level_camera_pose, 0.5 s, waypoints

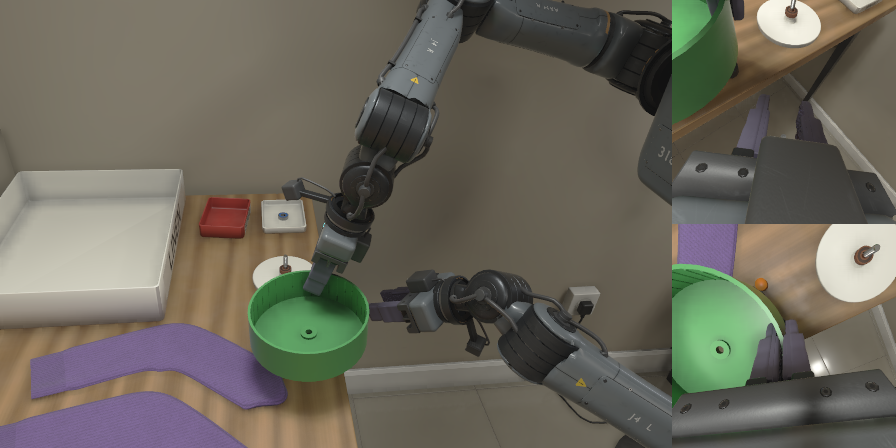R -3 548 653, -31 95 5, 16 0 99, 7. L 107 594 658, -66 56 51, 61 0 79, 32. Base. Camera 649, 3 56 83, 100 -5 0
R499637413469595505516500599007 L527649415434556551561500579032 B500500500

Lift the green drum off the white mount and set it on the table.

R500649394466594497493501600000 L527649414434556551561500579032 B500501500
